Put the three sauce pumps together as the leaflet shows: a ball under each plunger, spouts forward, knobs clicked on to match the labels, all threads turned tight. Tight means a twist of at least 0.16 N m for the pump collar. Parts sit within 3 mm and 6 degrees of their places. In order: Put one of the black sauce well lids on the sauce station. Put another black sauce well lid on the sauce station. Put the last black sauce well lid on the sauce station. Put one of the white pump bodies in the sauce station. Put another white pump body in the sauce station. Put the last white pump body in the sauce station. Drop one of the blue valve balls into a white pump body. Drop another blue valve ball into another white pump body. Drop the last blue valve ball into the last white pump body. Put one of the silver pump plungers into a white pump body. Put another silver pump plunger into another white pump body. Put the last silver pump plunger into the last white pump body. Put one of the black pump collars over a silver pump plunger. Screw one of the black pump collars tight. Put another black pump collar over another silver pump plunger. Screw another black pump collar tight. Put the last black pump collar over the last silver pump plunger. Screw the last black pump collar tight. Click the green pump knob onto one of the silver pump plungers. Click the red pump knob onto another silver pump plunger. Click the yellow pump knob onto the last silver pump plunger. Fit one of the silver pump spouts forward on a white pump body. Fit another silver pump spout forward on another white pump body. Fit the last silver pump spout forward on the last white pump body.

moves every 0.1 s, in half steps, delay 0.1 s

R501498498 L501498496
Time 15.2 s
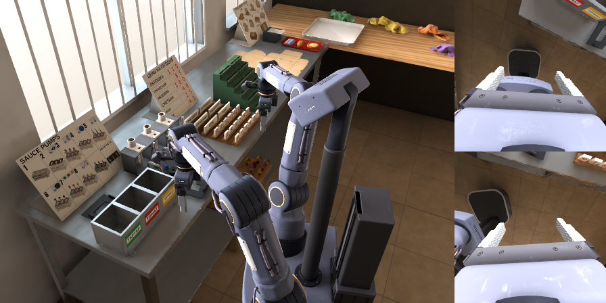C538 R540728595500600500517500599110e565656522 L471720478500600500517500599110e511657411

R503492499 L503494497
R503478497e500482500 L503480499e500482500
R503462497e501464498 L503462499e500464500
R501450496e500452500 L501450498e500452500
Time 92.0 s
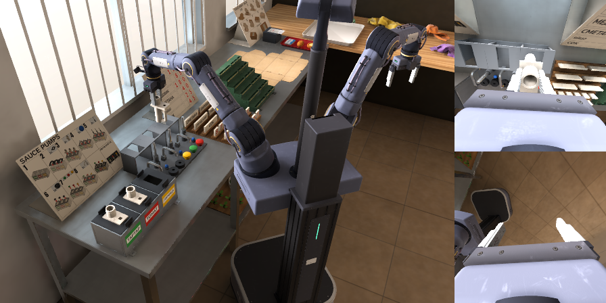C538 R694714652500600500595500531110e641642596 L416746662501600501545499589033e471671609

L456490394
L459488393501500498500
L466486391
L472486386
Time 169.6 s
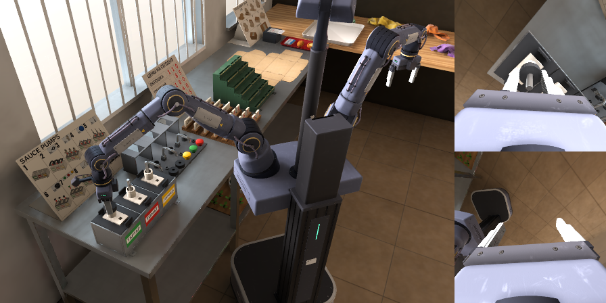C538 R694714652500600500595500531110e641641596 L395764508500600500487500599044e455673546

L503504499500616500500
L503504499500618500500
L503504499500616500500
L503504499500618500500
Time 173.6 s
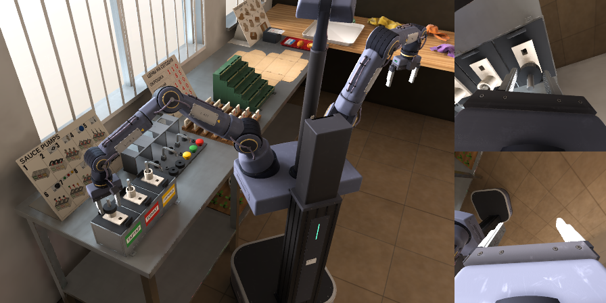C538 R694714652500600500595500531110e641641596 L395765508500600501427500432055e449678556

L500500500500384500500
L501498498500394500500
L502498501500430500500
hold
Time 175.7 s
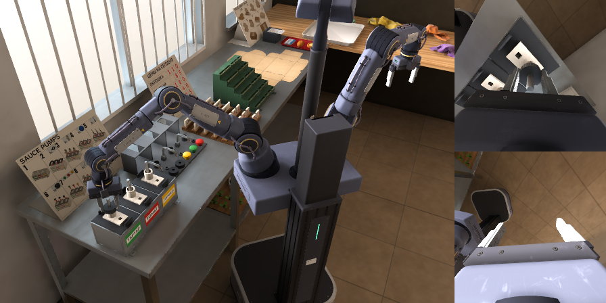C538 R694714652500600500595500531110e641641596 L395765508500600500401500485044e451676553

L502498501500614500500
L501498498500614500500
L501498498500612500500
L500498500500612500500
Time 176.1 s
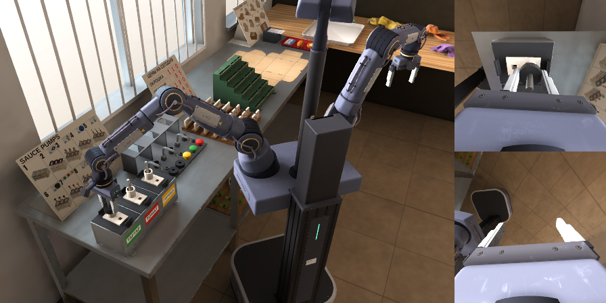C538 R694714652500600500595500531110e641641596 L395765508500600500428500569044e453674549

L502498501500614500500
L502498501500614500500
L502498501500616500500
L500498500500616500500
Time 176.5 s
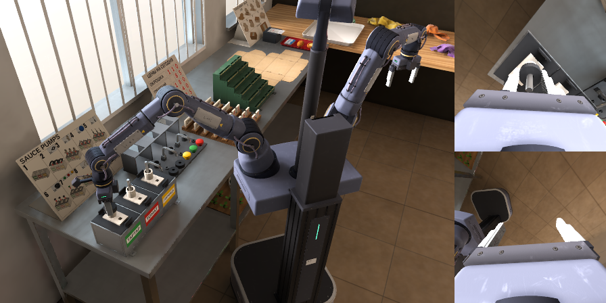C538 R694714652500600500595500531110e641641596 L395765508500600500500500600044e455673545

L500498500500614500500
L500498500500614500500
L502498501500616500500
L502498501500616500500
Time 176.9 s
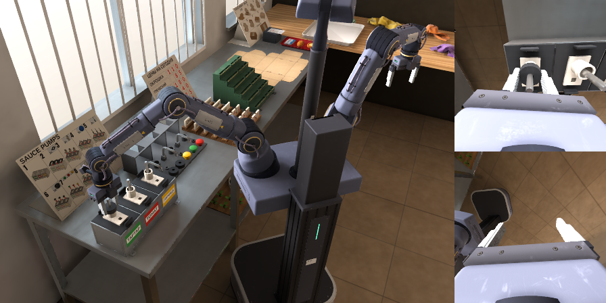C538 R694714652500600500595500531110e641641596 L395765508500600500564500576044e456672542

L500500500500612500500
L500500500500612500500
L500498500500614500500
L500498500500606500511
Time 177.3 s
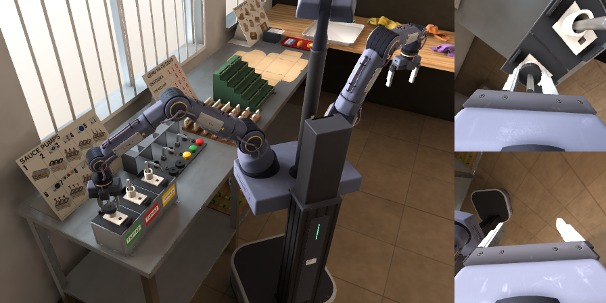C538 R694714652500600500595500531110e641641596 L395765508500600500600500505044e458672538

L500498500501568503500
L502498501501528503500
L502498501
hold
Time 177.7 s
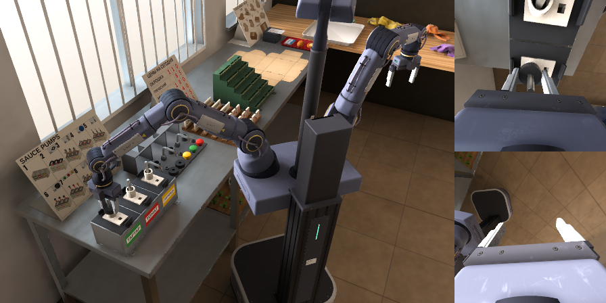C538 R694714652500600500595500531110e641641596 L395765508499600500590501456054e459672536

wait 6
L502500501
hold
hold
hold
L502498501500456500500
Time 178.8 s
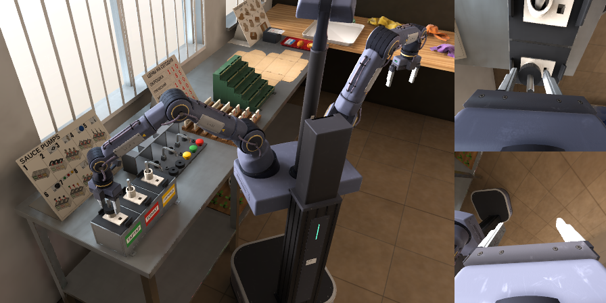C538 R694714652500600500595500531110e641641596 L395766508499600500590501456055e459672536

L502498501500410500500
L501498503500388500500
L500498500500386500500
L500498500500386500500
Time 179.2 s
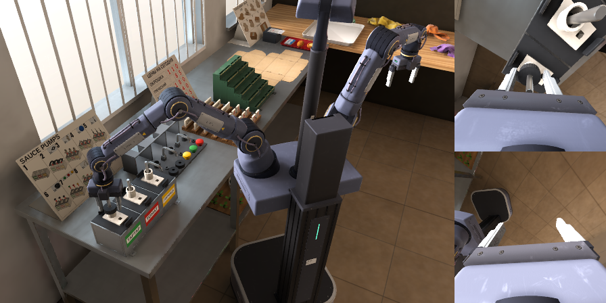C538 R694714652500600500595500531110e641641596 L395765508499600500597501524055e458672540

L501498498500384500500
L502500501501386498500
L502500501500384500500
L502500501500388500500
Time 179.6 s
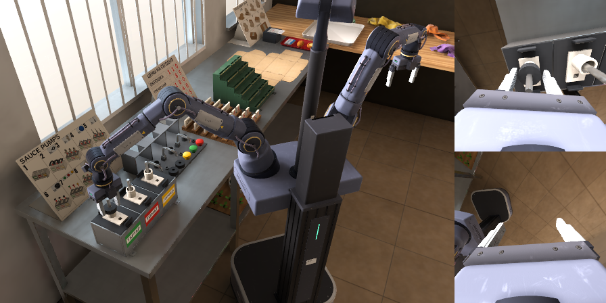C538 R694714652500600500595500531110e641641596 L395765508500600500558500582055e456672542

L502498501500386500500
L500498500500386500500
L500498500500386500500
L503498499500386500500
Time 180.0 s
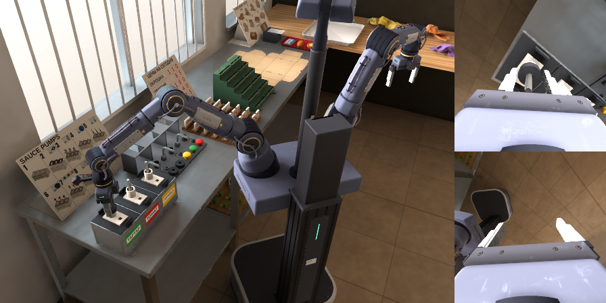C538 R694714652500600500595500531110e641641596 L395765508500600500482501598055e454673546

L502498501500384500500
L502500501500386500500
L500500500500386500500
L500500500500386500500
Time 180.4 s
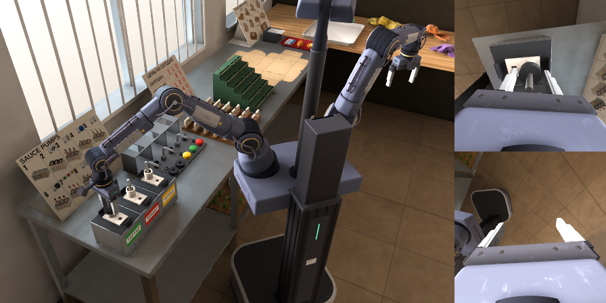C538 R694714652500600500595500531110e641641596 L395766508501600500416501554055e453675550

L500498500500386500500
L502498501499386502500
L503498499499386502500
L502498501500386500500
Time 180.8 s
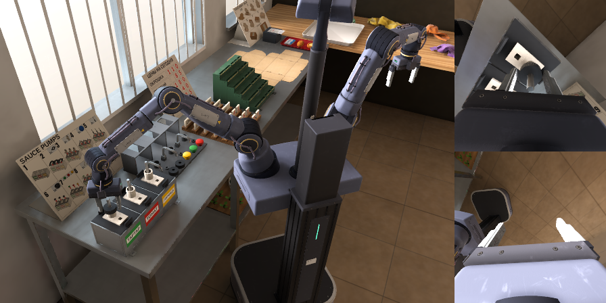C538 R694714652500600500595500531110e641641596 L395765508500600500403500477055e451676553

L502500501500386500500
L500500500500386500500
L501498498500388500500
L501498498500386500500
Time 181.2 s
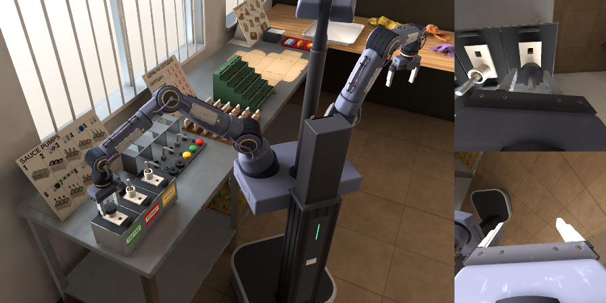C538 R694714652500600500595500531110e641641596 L395766508500600500449500414055e449678557

L502498501500392500500
L502500501500432500500
hold
hold
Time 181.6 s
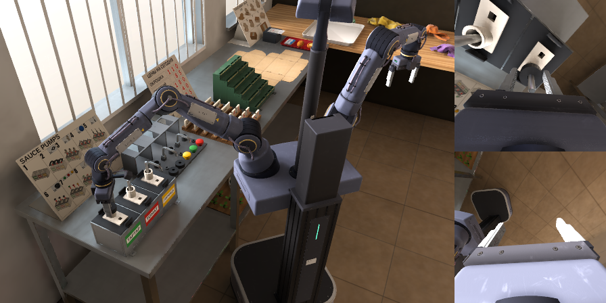C538 R694714652500600500595500531110e641641596 L395766508500600500508500400055e447681560

L502498501500500500477
hold
hold
hold
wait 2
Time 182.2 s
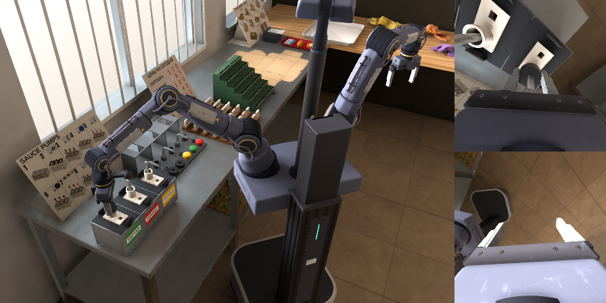C538 R694714652500600500595500531110e641641596 L395765508500600500509500400044e447681560

hold
hold
L500498500499544502500
L500500500499590502500
L500500500500612500500
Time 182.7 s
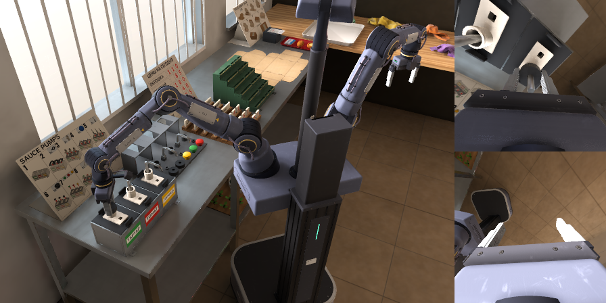C538 R694714652500600500595500531110e641641596 L395765508500600500489500401044e448680559

L500500500500614500500
L500500500502614501500
L502500501502614501500
L502500501500614500500
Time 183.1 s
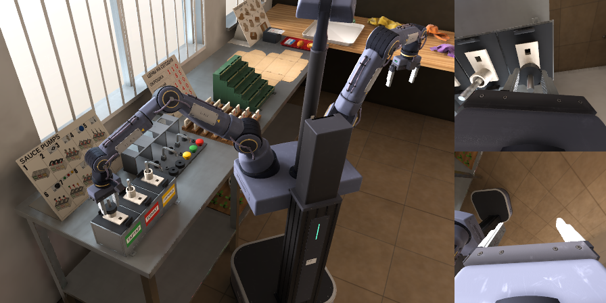C538 R694714652500600500595500531110e641641596 L395766508500600500427500431044e449678556

L502500501500614500500
L502500501500616500500
L502500501502616501500
L502500501500616500500
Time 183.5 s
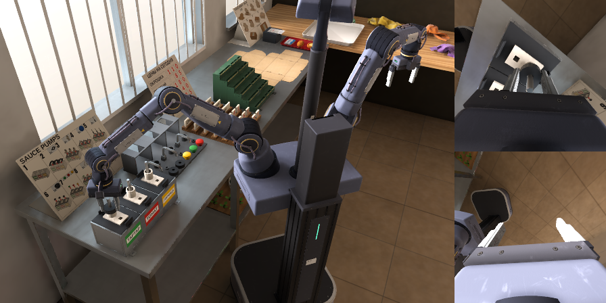C538 R694714652500600500595500531110e641641596 L395766508500600500400500505044e451676552

L502500501500612500500
L502500501500614500500
L502500501501614498500
L502500501501612498500
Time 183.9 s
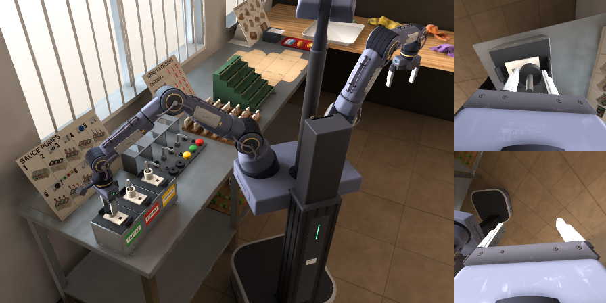C538 R694714652500600500595500531110e641641596 L395766508500600499436501577044e453674549

L502500501500612500500
L502500501500614500500
L503500499501614498500
L503500499501612498500
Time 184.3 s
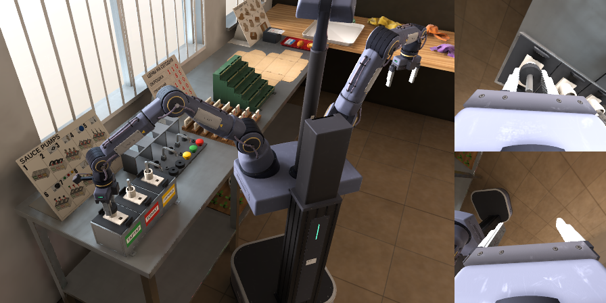C538 R694714652500600500595500531110e641641596 L395766508500600499511501599044e455673545

L503500499500616500500
L502500501500614500500
L500500500500614500500
L500500500500614500500
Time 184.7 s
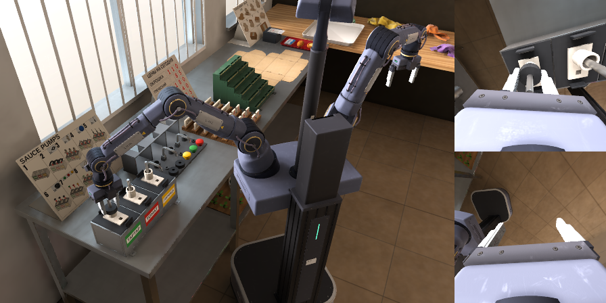C538 R694714652500600500595500531110e641641596 L395766508500600500579500561044e457672541

L500500500500612500500
L500500500500614500500
L500500500500606500511
L500500500500568500500
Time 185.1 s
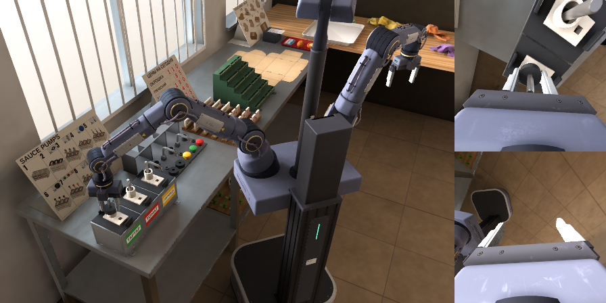C538 R694714652500600500595500531110e641641596 L395766508500600500599500485044e458672537

L500500500499528502500
hold
hold
hold
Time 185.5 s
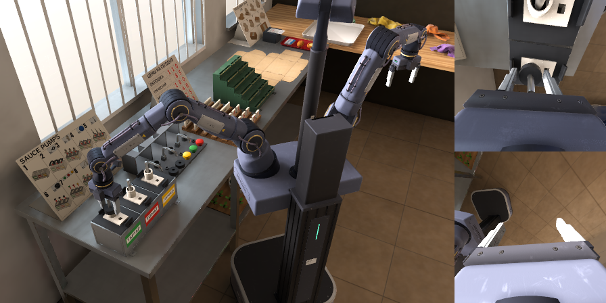C538 R694714652500600500595500531110e641641596 L395766508499600500590501456055e459672536

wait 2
L502498501500456500500
L503498499500410500500
L502498501500386500500
L500498500500386500500
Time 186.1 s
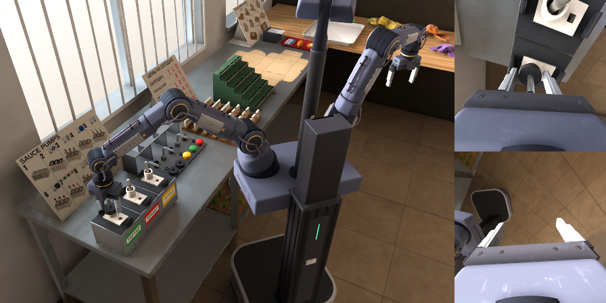C538 R694714652500600500595500531110e641641596 L395766508499600500599501484055e459672537

L500498500500386500500
L502500501500386500500
L502500501500386500500
L502500501500386500500
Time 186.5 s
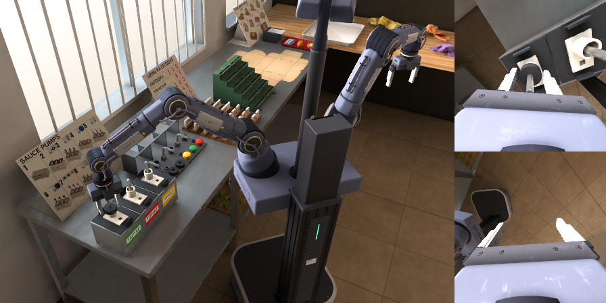C538 R694714652500600500595500531110e641641596 L395766508500600499580501560055e457672541

L500498500500388500500
L502498501500384500500
L503498499500384500500
L503498499500386500500
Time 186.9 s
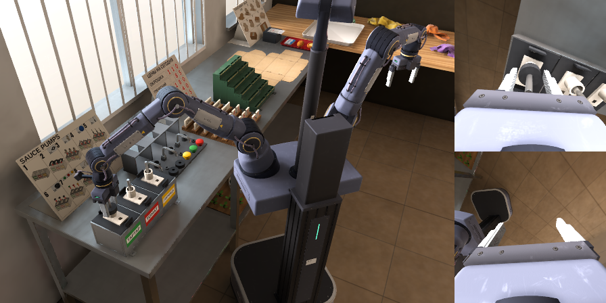C538 R694714652500600500595500531110e641641596 L395766508500600499511501599055e455673545

L500498500500388500500
L500500500500388500500
L502500501500388500500
L502498501499388502500
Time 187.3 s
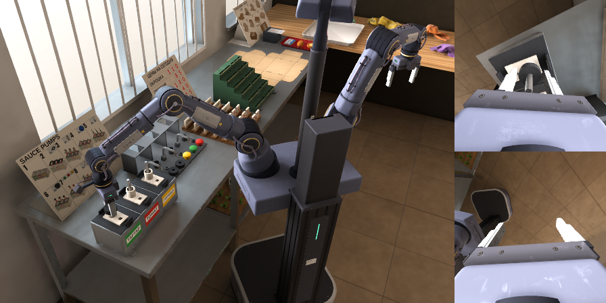C538 R694714652500600500595500531110e641641596 L395766508501600500435501576055e453675549

L500498500499386502500
L500498500500386500500
L502500501502386501500
L502500501500386500500
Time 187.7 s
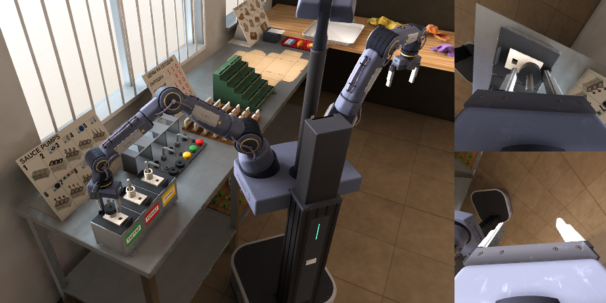C538 R694714652500600500595500531110e641641596 L395766508501600500400501497055e451677553

L503498499500386500500
L500498500500386500500
L500498500500386500500
L500500500500388500500
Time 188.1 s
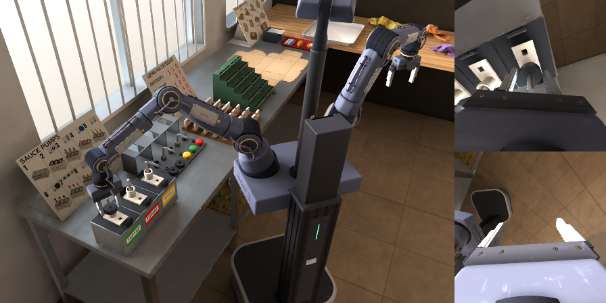C538 R694714652500600500595500531110e641641596 L395766508500600501427501432055e449678556

L503498499499388502500
L503500499500392500500
L502500501500432500500
hold
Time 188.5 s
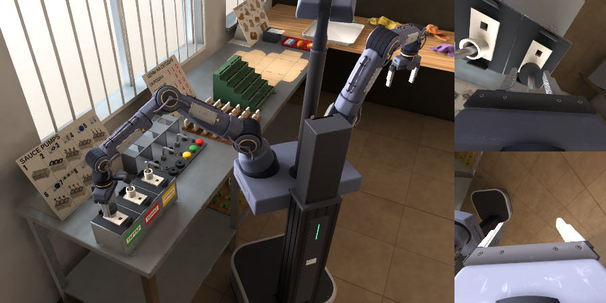C538 R694714652500600500595500531110e641641596 L395766508500600501497501400055e448680559

L502498501500496500500
L502498501500500500477
hold
hold
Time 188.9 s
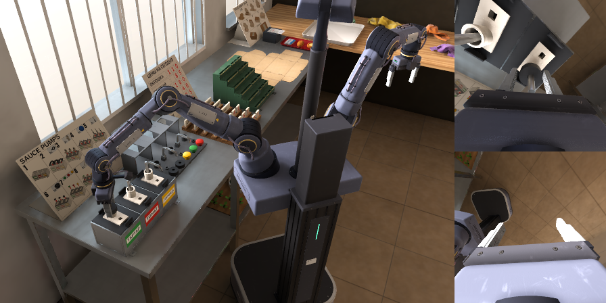C538 R694714652500600500595500531110e641641596 L395766508500600501509501400055e447681560

hold
L500498500
hold
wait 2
L500498500500544500500
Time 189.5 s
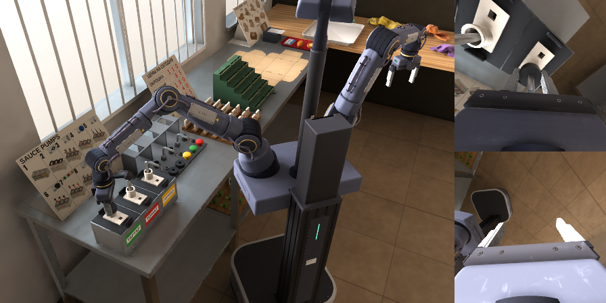C538 R694714652500600500595500531110e641641596 L395766508500600500509500400044e447681560

L500498500500590500500
L502498501500614500500
L503498499500612500500
L503498499500614500500
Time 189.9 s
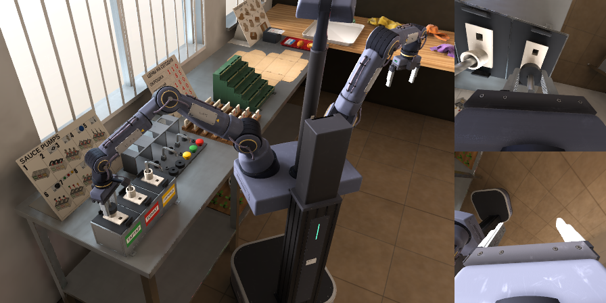C538 R694714652500600500595500531110e641641596 L395766508500600500460500408044e448679558

L501498498502612501500
L500498500502614501500
L500498500500614500500
L502498501499612502500
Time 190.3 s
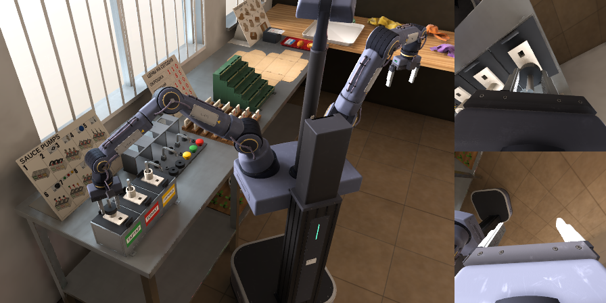C538 R694714652500600500595500531110e641641596 L395766508501600501403501475044e451677553

L502498501500614500500
L502498501500612500500
L500498500500614500500
L502498501500614500500
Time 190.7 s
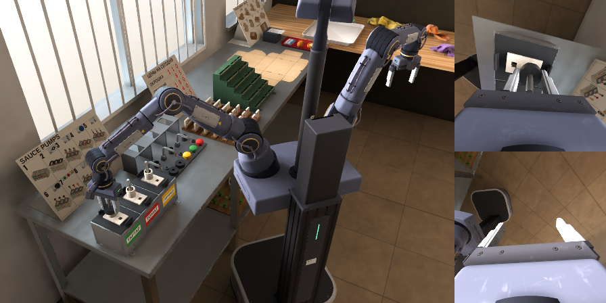C538 R694714652500600500595500531110e641641596 L395766508501600500410501543044e452675550

L502498501500614500500
L502498501500614500500
L502498501500614500500
L502498501500614500500
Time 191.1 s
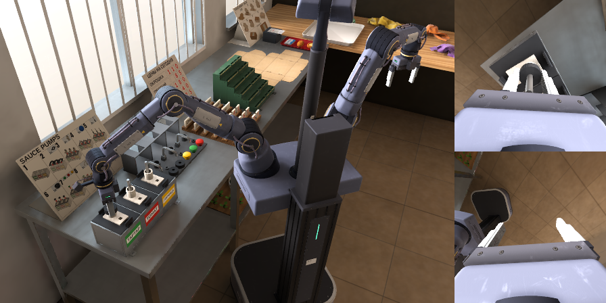C538 R694714652500600500595500531110e641641596 L395767508500600499468501595044e454674547

L500498500501614498500
L500498500501614498500
L502500501500616500500
L502498501501614503500
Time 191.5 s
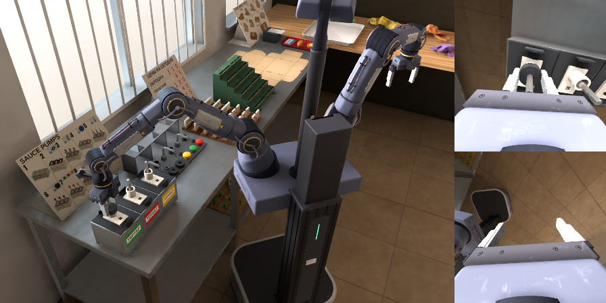C538 R694714652500600500595500531110e641641596 L395767508501600499546500589044e455673543

L502498501500612500500
L500498500500614500500
L500498500500614500500
L500500500500620500500
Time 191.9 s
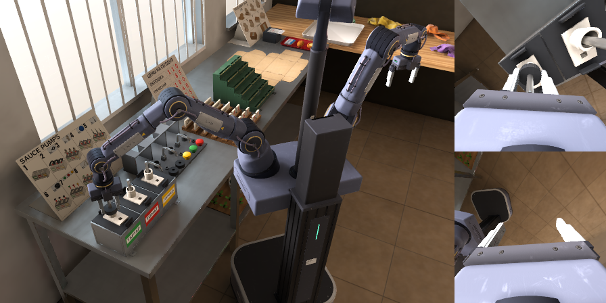C538 R694714652500600500595500531110e641641596 L395767508500600500595500531045e457672539

L500500500499612502500
L500500500499574502500
L499500502500534500500
hold
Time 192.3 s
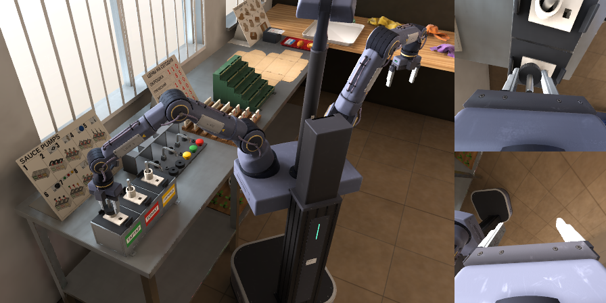C538 R694714652500600500595500531110e641641596 L395767508500600500593500463045e459672536

hold
L500500500499500502500
L501500498499498502510
L501500498500498500500
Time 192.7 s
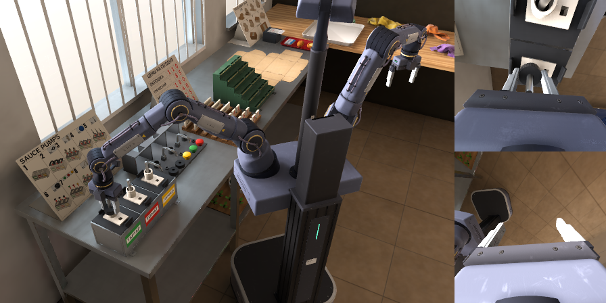C538 R694714652500600500595500531110e641641596 L395767508500600500592500461045e459672536

hold
hold
hold
hold
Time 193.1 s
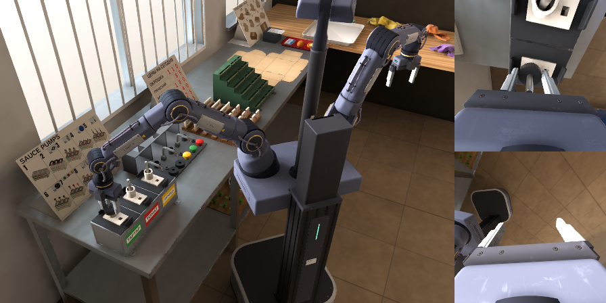C538 R694714652500600500595500531110e641641596 L395767508500600500592500462055e459672536

L502496501
L503478503500498500500
L505454510500496500500
L515434531500492500500
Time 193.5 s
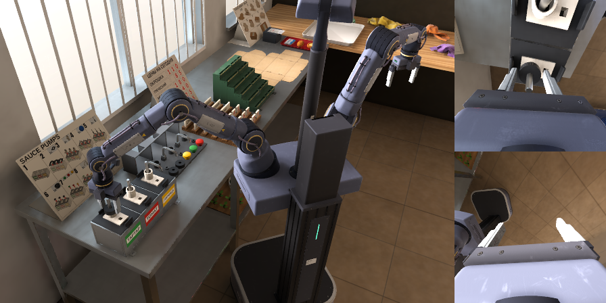C538 R694714652500600500595500531110e641641596 L395764508500600500593500463055e459672536

L526426553500488500503
L537438576500482500500
L545458592500478500500
L548480599500476500500
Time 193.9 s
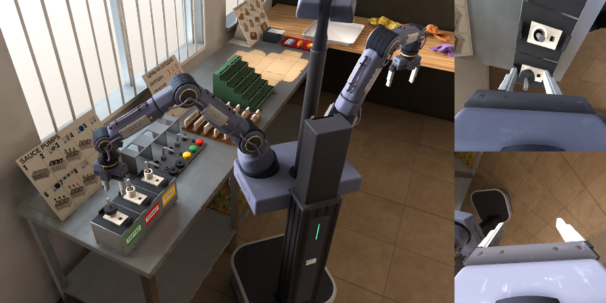C538 R694714652500600500595500531110e641641596 L401751520500600500596500472055e467661543

L549490604500478500500
L549498604501480498500
L548498601501482498500
L549500604502482501500
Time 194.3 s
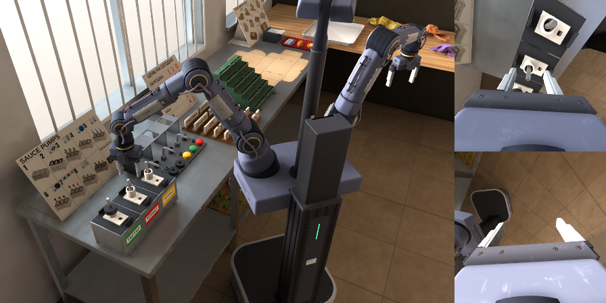C538 R694714652500600500595500531110e641641596 L411750541500600499599500487058e476652551

L549498602502480501500
L549500602501480498500
L548500601501482498500
L547500603500482500500
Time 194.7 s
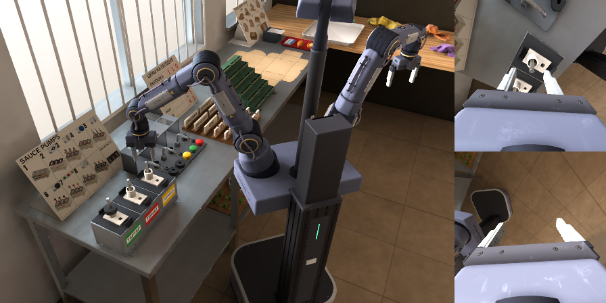C538 R694714652500600500595500531110e641641596 L421750562500600499600500501058e484647555

L546498599500480500500
L549502602501478498500
L548508599503478499500
L546524599502478501500
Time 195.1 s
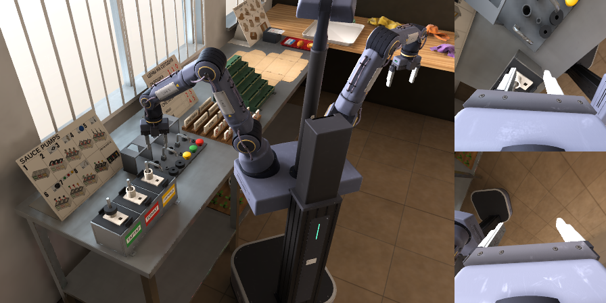C538 R694714652500600500595500531110e641641596 L432750585500600500599500517058e488645556

L543540591500478500500
L535566571501482498500
L525588551503486499500
L512606525
